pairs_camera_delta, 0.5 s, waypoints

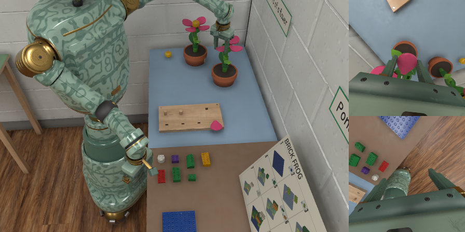R -126 221 1135, -1 67 74, -55 62 -56, 110. L 237 -343 1596, 4 69 73, -76 -45 47, 50. Base. Camera 1896, -3 -69 -72

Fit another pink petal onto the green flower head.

R: position x=+0 y=+0 z=+0 | L: position x=+0 y=+0 z=+1 rotation rx=+0.1 ry=+0.0 rz=+0.0 grip=+22 | base forward=+0 left=+0 turn_left=+0.0
